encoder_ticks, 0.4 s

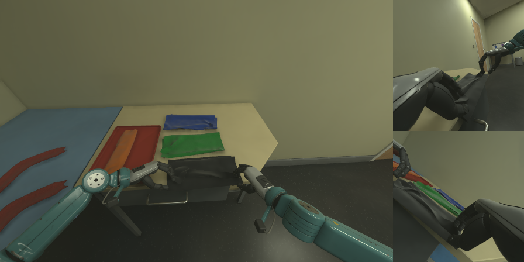R joints 15 53 -45 129 -14 -39 70, 455 -158 832, 43 29 -85, 84 21 50, 21, tips 15 29 124, 21 65 125, 4 64 125. L joints 18 38 -25 106 93 -45 -26, 443 103 836, -8 -66 -74, -71 56 -42, 21, tips 15 -29 124, 21 -64 125, 4 -65 125. Torso joints 263. Base. Head 0 41. Camera 170 0 1326, 75 0 -66, 0 -100 0
2219,2657,1541,3517,1890,1602,2844,21,15,29,124,21,65,125,4,64,125,2255,2483,1767,3251,3108,1533,1748,21,15,-29,124,21,-64,125,4,-65,125,263,0,0,2048,2048,2517

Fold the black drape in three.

2212,2688,1540,3559,1885,1579,2864,21,16,29,124,21,65,125,4,64,125,2229,2514,1787,3298,3113,1537,1770,21,15,-28,124,21,-64,125,4,-65,125,263,0,0,2048,2048,2517
